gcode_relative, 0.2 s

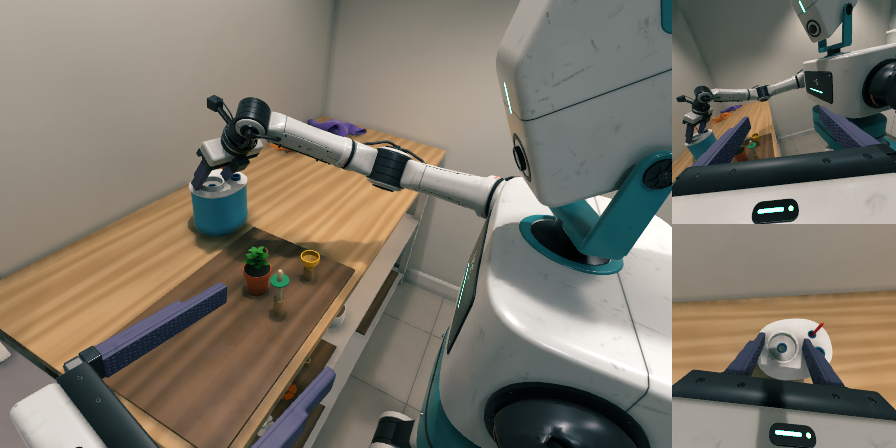R 750 -212 140, 60 -17 -78, -28 -96 0, 70. L 312 212 302, -19 -98 -7, -98 20 -5, 128. Base. Camera 189 394 590, 29 -77 -57, -90 -42 12

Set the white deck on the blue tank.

T1 G91 G1 X-10.0 Y3.3 Z13.0
